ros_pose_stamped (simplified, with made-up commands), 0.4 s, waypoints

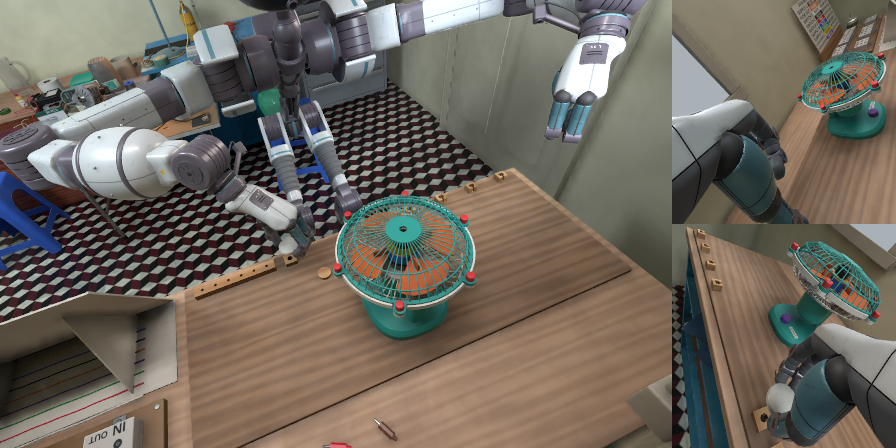R 630 -188 885, 0 0 -100, 71 70 0, 38, tips 22 28 153, 34 86 154, 9 86 155. L 782 319 1060, 12 -12 -99, -70 70 -17, 31, tips 21 1 153, 30 -48 113, 8 -54 92. Base. Camera 1143 -180 1454, -67 14 -73, 35 93 -13
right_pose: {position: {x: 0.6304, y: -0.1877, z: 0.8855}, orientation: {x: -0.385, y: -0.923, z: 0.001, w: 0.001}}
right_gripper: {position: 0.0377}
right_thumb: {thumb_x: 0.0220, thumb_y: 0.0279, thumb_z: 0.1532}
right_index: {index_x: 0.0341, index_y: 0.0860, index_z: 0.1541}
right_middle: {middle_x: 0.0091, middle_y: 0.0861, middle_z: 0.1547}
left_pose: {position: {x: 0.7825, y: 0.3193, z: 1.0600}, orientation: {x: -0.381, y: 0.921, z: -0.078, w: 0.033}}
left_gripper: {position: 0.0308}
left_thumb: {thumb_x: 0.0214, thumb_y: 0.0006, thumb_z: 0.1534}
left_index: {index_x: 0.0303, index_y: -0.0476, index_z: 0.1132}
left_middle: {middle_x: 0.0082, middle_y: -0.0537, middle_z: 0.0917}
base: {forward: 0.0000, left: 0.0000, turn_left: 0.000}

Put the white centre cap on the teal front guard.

right_pose: {position: {x: 0.6696, y: -0.1492, z: 0.9713}, orientation: {x: -0.384, y: -0.923, z: 0.002, w: 0.001}}
right_gripper: {position: 0.0230}
right_thumb: {thumb_x: 0.0226, thumb_y: 0.0382, thumb_z: 0.1514}
right_index: {index_x: 0.0335, index_y: 0.0810, index_z: 0.1530}
right_middle: {middle_x: 0.0089, middle_y: 0.0804, middle_z: 0.1533}
left_pose: {position: {x: 0.7827, y: 0.3195, z: 1.0604}, orientation: {x: -0.382, y: 0.920, z: -0.081, w: 0.035}}
left_gripper: {position: 0.0667}
left_thumb: {thumb_x: 0.0213, thumb_y: 0.0025, thumb_z: 0.1532}
left_index: {index_x: 0.0216, index_y: -0.1168, index_z: 0.1546}
left_middle: {middle_x: 0.0082, middle_y: -0.0547, middle_z: 0.0934}
base: {forward: 0.0004, left: 0.0005, turn_left: 0.000}
